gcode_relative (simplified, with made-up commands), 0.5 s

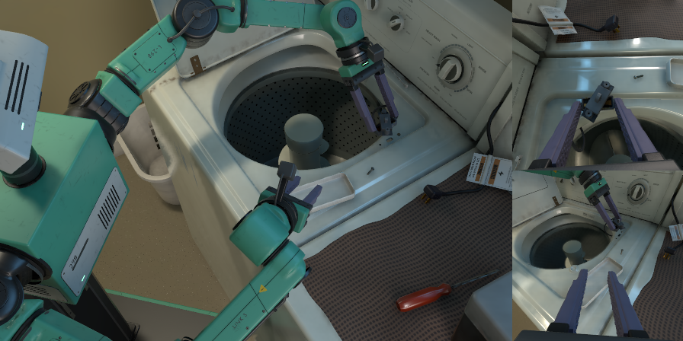R 470 167 116, 13 82 -56, 97 -23 -11, 31. L 579 418 44, 47 -38 -80, -64 -77 0, 51. Camera 614 -422 979, -22 56 -80, 96 25 -9

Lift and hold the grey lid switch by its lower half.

T1 G91 G1 X22.2 Y71.8 Z-23.5 A-5.6 B-3.7 C-4.1 S20.0
T2 G91 G1 X-24.4 Y-30.7 Z-0.6 A-0.2 B0.2 C-18.5 S45.7
